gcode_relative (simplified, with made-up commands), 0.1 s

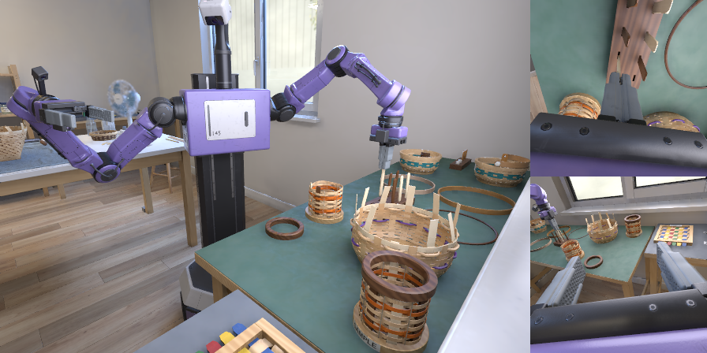R 414 -424 319, 67 73 -13, 74 -67 0, 94. L 544 381 150, 0 0 -100, 96 29 0, 2. Base. Camera 1213 -299 400, -88 36 -31, 38 93 0

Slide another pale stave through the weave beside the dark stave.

T2 G91 G1 X1.6 Y-13.3 Z7.2 A0.0 B-0.1 C-2.1 S0.0
